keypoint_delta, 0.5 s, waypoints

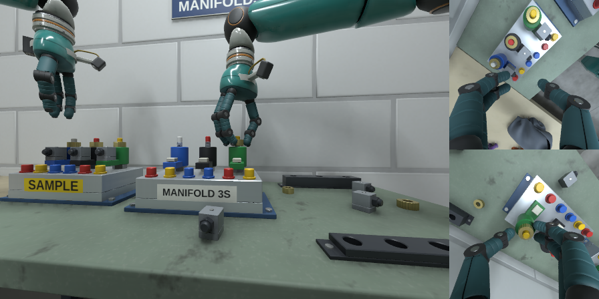R 30 -23 320, -2 100 0, -82 -2 -58, 31, tips 0 -24 146, 12 23 146, -12 24 147. L -357 -88 318, 0 100 1, 55 0 -83, 45, tips 0 31 145, 12 -31 147, -12 -31 146. Base. Head 6 0. Camera 106, 0 0 100, 100 0 0

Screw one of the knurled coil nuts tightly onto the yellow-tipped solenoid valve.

R496500502452499524556501474t500500500i500500500m500500500 L500500500502500497497500504t500501500i500500500m500500500 B500500500 E500500
